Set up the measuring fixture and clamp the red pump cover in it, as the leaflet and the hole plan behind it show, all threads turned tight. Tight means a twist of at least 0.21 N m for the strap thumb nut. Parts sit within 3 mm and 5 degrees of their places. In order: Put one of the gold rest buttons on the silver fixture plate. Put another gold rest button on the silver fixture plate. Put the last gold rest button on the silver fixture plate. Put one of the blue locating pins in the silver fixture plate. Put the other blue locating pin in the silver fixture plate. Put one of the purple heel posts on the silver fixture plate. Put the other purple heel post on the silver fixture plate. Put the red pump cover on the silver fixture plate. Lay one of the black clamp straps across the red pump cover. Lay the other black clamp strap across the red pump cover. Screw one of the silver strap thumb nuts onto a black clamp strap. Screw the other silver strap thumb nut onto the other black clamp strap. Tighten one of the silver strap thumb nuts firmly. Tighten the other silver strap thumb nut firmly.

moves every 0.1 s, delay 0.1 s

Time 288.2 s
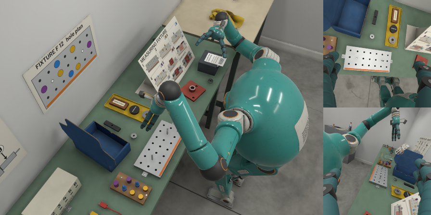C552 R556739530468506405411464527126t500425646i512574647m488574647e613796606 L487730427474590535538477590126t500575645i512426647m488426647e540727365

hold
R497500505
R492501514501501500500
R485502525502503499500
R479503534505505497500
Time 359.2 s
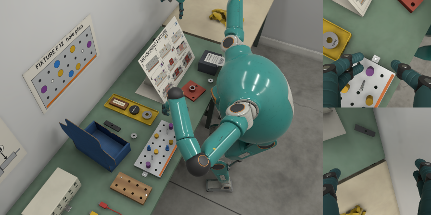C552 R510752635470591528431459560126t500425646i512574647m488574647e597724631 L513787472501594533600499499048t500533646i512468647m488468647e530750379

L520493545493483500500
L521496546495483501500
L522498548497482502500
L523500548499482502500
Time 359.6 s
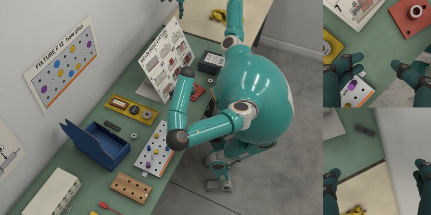C552 R510752635470591528431459560126t500425646i512574647m488574647e596725631 L523784494492597523596502527048t500533646i512468647m488468647e508742410

L522502548500482501500
L521505546499483498500
L520507544497484495500
L517510539494485493500
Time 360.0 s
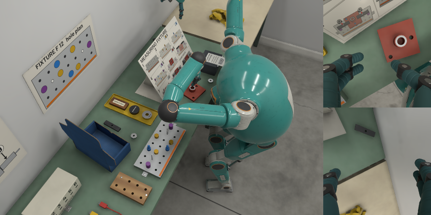C552 R510752635470591528431459560126t500425646i512574647m488574647e596725631 L531786512489598518588502548048t500533646i512468647m488468647e503736431

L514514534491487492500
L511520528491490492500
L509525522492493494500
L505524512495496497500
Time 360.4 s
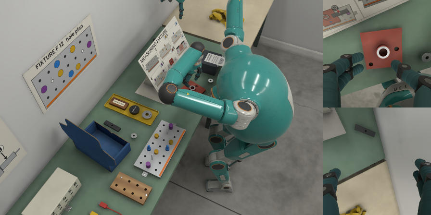C552 R510752635470591528431459560126t500425646i512574647m488574647e597725631 L538795526499600501577500564048t500533646i512468647m488468647e504738458

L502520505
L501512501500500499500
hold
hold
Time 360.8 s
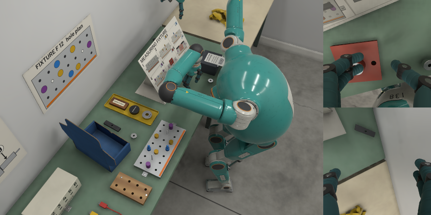C552 R510752635470591528431459560126t500425646i512574647m488574647e597725631 L538800528500600500576500565048t500533646i512468647m488468647e504741461

hold
L497498489
L494496478
L492496471
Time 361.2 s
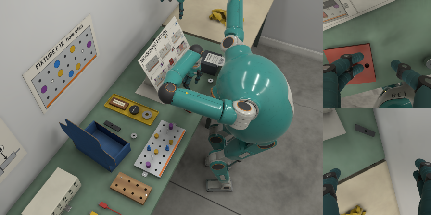C552 R510752636470591528431459560126t500425646i512574647m488574647e597725631 L537800524500600500576500564048t500533646i512468647m488468647e503741459

L492499471
L494505479
L497509490
L499507497
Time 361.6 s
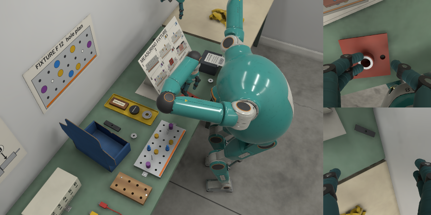C552 R510752635470591528431459560126t500425646i512574647m488574647e597725631 L535801514500600500577500564048t500533646i512468647m488468647e501743446

hold
hold
L498497494
L496495488
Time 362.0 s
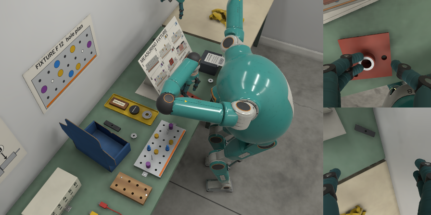C552 R510752635470591528431459560126t500425646i512574647m488574647e597725631 L534802514500600500577500564048t500533646i512468647m488468647e501743446

L496495486
L496497488
L498502493500500500500
L499506497
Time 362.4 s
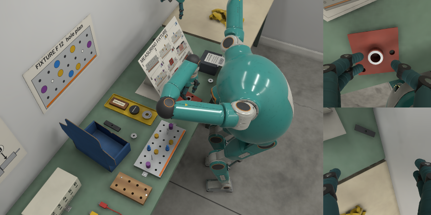C552 R510752635470591528431459560126t500425646i512574647m488574647e597725631 L533800508500600500576500564048t500533646i512468647m488468647e501743440

hold
hold
hold
L500510500e500502501
L500520500
